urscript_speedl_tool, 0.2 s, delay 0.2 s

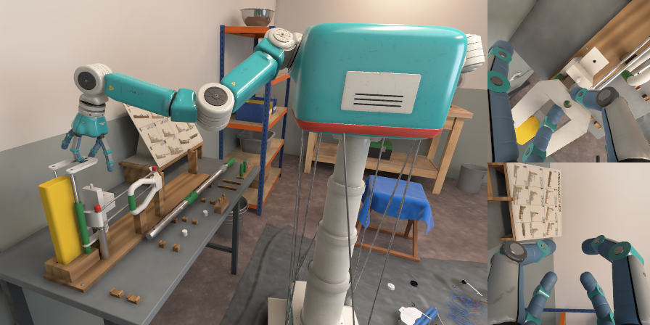R 284 151 1207, -99 3 12, 7 -70 71, 42, tips 0 -28 123, 28 0 123, 0 28 123, -28 0 123. L -410 285 707, -27 96 4, 30 4 95, 15, tips 0 12 123, 76 0 122, 0 -17 123, -75 0 122. Base. Camera 584, 2 37 93, 100 -4 0

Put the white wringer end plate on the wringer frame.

speedl(in_tool([0.000, 0.000, 0.000, 0.00, 0.00, 0.00]), a=5) # right
rq_move(170) # right
set_thumb([0.000, 0.000, 0.000]) # right
set_index([0.000, 0.000, 0.000]) # right
set_middle([0.000, 0.000, 0.000]) # right
set_ring([0.000, 0.000, 0.000]) # right
speedl(in_tool([-0.007, 0.001, 0.023, 0.00, 0.00, 0.00]), a=5) # left
rq_move(255) # left
set_thumb([0.000, 0.000, 0.000]) # left
set_index([0.000, 0.000, 0.000]) # left
set_middle([0.000, 0.000, 0.000]) # left
set_ring([0.000, 0.000, 0.000]) # left
set_base([0.000, 0.000, 0.00])
